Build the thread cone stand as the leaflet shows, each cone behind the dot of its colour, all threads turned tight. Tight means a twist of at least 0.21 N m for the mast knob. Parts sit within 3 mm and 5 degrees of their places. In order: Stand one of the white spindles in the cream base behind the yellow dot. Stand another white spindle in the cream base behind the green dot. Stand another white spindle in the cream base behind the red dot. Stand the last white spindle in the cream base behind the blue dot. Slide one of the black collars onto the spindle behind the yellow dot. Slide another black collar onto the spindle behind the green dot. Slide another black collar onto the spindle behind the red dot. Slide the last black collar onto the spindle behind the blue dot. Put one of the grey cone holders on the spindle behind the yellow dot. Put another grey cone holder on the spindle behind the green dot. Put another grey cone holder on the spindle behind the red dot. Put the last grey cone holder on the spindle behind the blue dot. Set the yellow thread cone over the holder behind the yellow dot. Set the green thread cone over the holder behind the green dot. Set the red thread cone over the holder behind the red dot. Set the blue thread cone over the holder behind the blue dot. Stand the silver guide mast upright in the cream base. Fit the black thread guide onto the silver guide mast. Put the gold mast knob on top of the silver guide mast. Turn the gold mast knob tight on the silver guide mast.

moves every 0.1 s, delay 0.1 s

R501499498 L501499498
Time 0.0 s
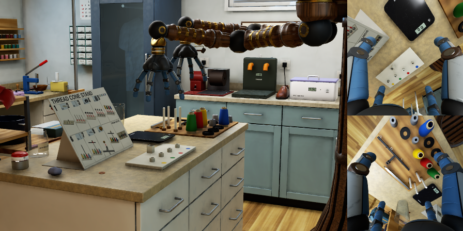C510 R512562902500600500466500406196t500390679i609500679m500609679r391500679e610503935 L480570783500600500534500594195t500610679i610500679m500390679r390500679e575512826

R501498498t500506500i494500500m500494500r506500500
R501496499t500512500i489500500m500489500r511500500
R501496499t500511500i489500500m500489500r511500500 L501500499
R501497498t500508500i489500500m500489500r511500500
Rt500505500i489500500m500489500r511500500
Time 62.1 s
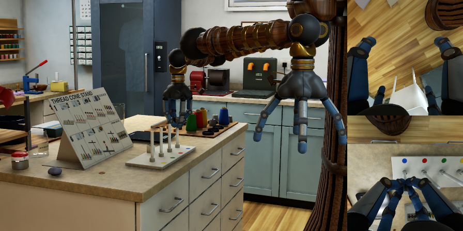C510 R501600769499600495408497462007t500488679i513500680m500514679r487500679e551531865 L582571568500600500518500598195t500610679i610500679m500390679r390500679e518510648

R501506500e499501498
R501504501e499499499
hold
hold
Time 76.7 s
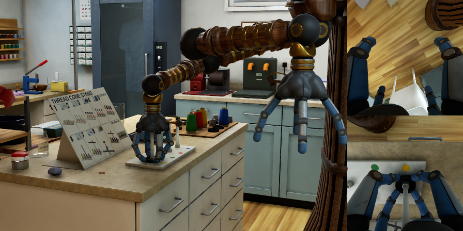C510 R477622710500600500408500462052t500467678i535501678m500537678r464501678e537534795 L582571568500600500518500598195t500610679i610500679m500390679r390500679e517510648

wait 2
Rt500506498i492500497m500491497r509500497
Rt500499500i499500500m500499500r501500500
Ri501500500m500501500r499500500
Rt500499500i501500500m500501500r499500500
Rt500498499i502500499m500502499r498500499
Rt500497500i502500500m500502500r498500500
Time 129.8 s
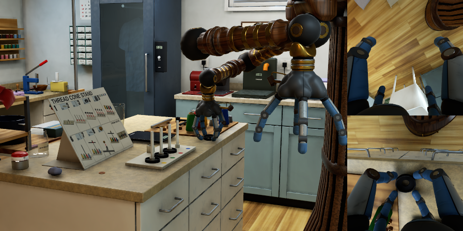C510 R540625826505599514408510461064t500459679i543500679m500542679r455500679e595541902 L582571568500600500518500598195t500610679i610500679m500390679r390500679e518511648

Rt500505500m500495500
Rt500505500i496500501m500495500r506500500
Rt500501500i496500501m500499500
Ri501500500r507500499
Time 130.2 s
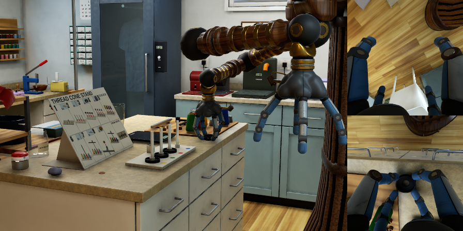C510 R540625827505599515408510461055t500464679i539500679m500538679r456500680e595541901 L582571568500600500518500598195t500610679i610500679m500390679r390500679e518511648

Rt500499499 L501499501
hold
hold
hold
hold
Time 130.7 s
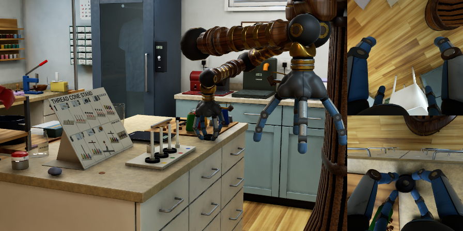C510 R539625827504599515408510461056t500463679i539499678m500538679r458500679e595541901 L582571568500600500518500598195t500610679i610500679m500390679r390500679e518511648

hold
Rt500503499i496501499m500495498r506500498
Rt500507498i490501497m500488496r512500496
Rt500512495i484501494m501482493r516500494
Rr512500495
Rt500511495i486500494
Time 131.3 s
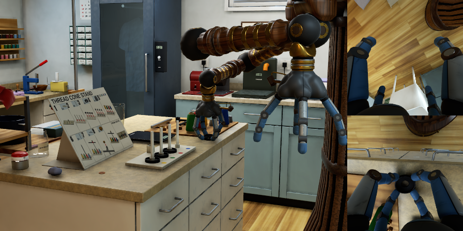C510 R540625826505599515409510461052t500464678i536500677m499536678r464500677e595541901 L582571568500600500518500598195t500610679i610500679m500390679r390500679e518511648

Rr511500496
Rm502483493
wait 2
R502499500
R501495500e496495500
R499491499499500500500
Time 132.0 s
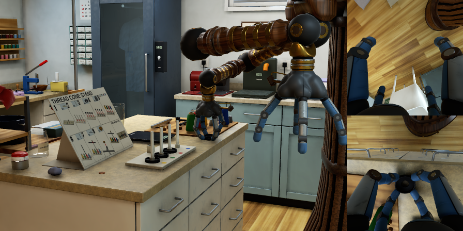C510 R540625826505599514409511461052t500464678i536499677m500535678r464500677e595541901 L582571568500600500518500598195t500610679i610500679m500390679r390500679e518511648

R498488498497500501500m503483493r510500496
R496488496494500502500
R492489495492500503500
R492492495492500504500
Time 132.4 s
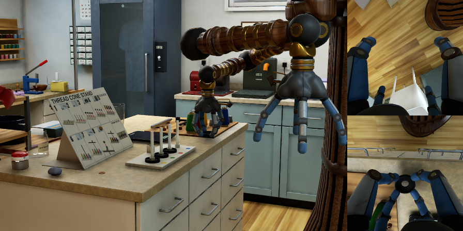C510 R538620824503600508408506460052t500464678i536499677m500535678r464500677e596540903 L582571568500600500518500598195t500610679i610500679m500390679r390500679e518511648

R494495496493500503500
R498497498496500502500
hold
R501500500t500511495r510499496
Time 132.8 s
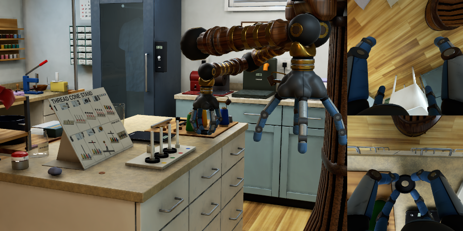C510 R535618822500600500408500460052t500464678i536499677m500535678r464500677e600541904 L582571568500600500518500598195t500610679i610500679m500390679r390500679e518511648

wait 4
Rm503483493r509498497
hold
hold
R502495501
R501489501
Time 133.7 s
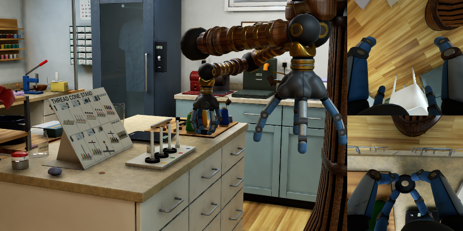C510 R535618822500600500408500460052t500464678i536499677m500535678r464500677e600541904 L582571568500600500518500598195t500610679i610500679m500390679r390500679e518511648

R499479498
R497471493
R491471484e475488493
R484474474e464490486
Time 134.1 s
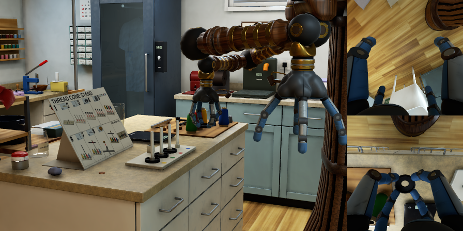C510 R534608820499600500408499460052t500464678i536499677m500535678r464500677e598538904 L582571568500600500518500598195t500610679i610500679m500390679r390500679e518511648

R479478466e456493478
R476481462500501500500e455495474
R476483460e455493471
R476482460
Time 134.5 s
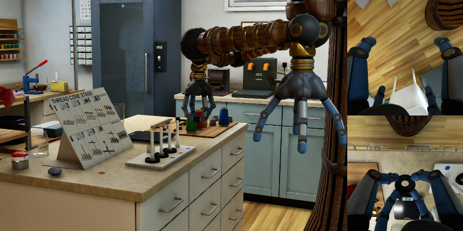C510 R524599804500600500408500461052t500464678i536499677m500535678r464500677e580534895 L582571568500600500518500598195t500610679i610500679m500390679r390500679e518511648

R476482461
R476482461t500512495i485500494m504484494r508499498
R476482461e464489465
R477483462e467488465
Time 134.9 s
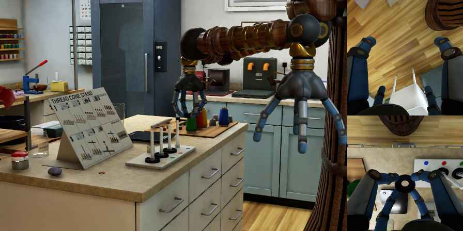C510 R513591787500600501408500461052t500464678i536499677m500535678r464500678e562531881 L582571568500600500518500598195t500610679i610500679m500390679r390500679e518511648

R478484465e472490467
R481487469e477492470
R486496477e484496477
R492505486
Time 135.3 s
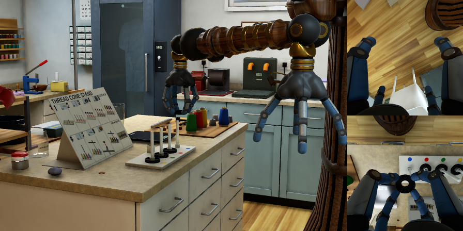C510 R503585771500600501408500461052t500464678i536499677m501535678r464500678e549526866 L582571568500600500518500598195t500610679i610500679m500390679r390500679e518511648

R496509494
R500510498
hold
R501502501
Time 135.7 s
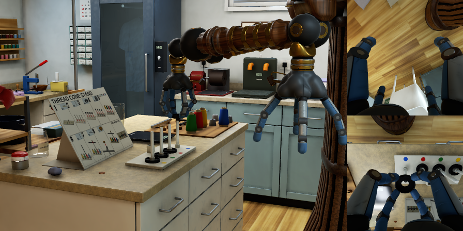C510 R502589768500600500408500461052t500464678i536499677m501535678r464500678e547527862 L582571568500600500518500598195t500610679i610500679m500390679r390500679e518511648

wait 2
R502499501
hold
Ri484501493m504483493r507498497
hold
